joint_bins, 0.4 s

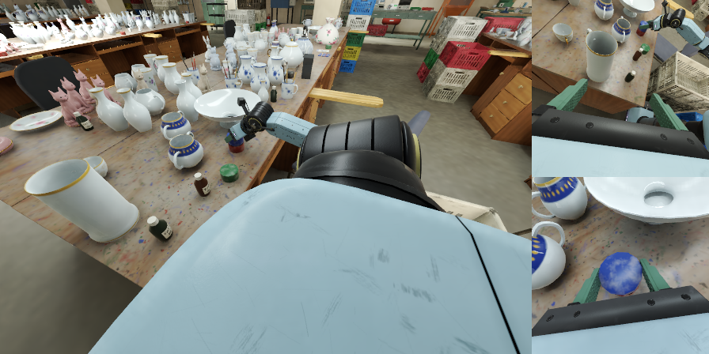R joints -22 54 28 105 -138 54 21, 415 -603 848, 69 -26 -67, -34 -94 1, 67. L joints 74 32 -48 96 -78 81 -19, 475 47 1095, 3 -75 -66, -98 -14 11, 110. Torso joints 233. Camera 52 -74 1265, 27 -63 -73, -92 -39 0

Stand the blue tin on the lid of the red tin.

127 128 129 128 128 128 128 187 128 128 128 128 128 128 128 255 128
